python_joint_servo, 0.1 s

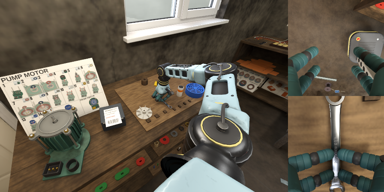R joints 87 88 -108 71 97 -70 -85, 373 -623 13, 0 0 -100, 38 92 0, 3, tips 19 -10 109, 19 10 109, -19 10 109, -19 -10 109. L joints 129 102 -101 128 -79 115 -60, 303 399 242, 0 0 -100, 0 -100 0, 56, tips 19 36 131, 19 -36 131, -19 -37 131, -19 36 131. Torso joints 619. Base. Head -53 41. Camera 102 -69 569, 45 -61 -65, -80 -60 0
right.servo_j([1.517, 1.529, -1.893, 1.241, 1.697, -1.215, -1.488])
right.gripper.move(0.003)
right.move_thumb(0.019, -0.010, 0.109)
right.move_index(0.019, 0.010, 0.109)
right.move_middle(-0.019, 0.010, 0.109)
right.move_ring(-0.019, -0.010, 0.109)
left.servo_j([2.245, 1.778, -1.763, 2.235, -1.374, 2.014, -1.053])
left.gripper.move(0.056)
left.move_thumb(0.019, 0.036, 0.131)
left.move_index(0.019, -0.036, 0.131)
left.move_middle(-0.019, -0.037, 0.131)
left.move_ring(-0.019, 0.036, 0.131)
torso.move(0.619)
base.move(0.000, 0.000, 0.000)
head.move(-0.932, 0.707)

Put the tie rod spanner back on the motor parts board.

right.servo_j([1.498, 1.518, -1.902, 1.227, 1.711, -1.191, -1.494])
right.gripper.move(0.000)
right.move_thumb(0.019, -0.003, 0.104)
right.move_index(0.017, 0.001, 0.102)
right.move_middle(-0.021, -0.001, 0.099)
right.move_ring(-0.021, 0.002, 0.100)
left.move_index(0.019, -0.037, 0.131)
head.move(-0.929, 0.707)
